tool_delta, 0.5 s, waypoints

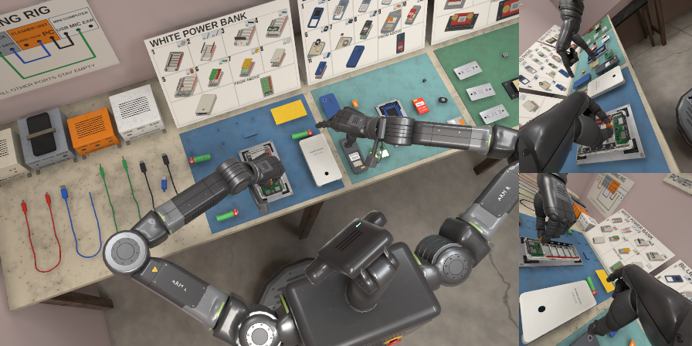R 201 1179 530, -22 97 13, -84 -26 48, 60, tips 15 -4 125, 15 98 126, 6 44 74, -10 40 66, -21 39 60. L 21 1216 402, 1 100 1, -82 1 -58, 0, tips 14 -37 124, 16 -56 126, 7 -45 63, -10 -43 56, -22 -42 51. Base. Camera 1279, -1 94 33, 100 1 0

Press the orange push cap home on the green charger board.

R500500499500500500499t499499499i500500499m500500500r500500500l500500501 L500501512504502501501t504484494i503515494m500500500r500500500l501501500 B500500500
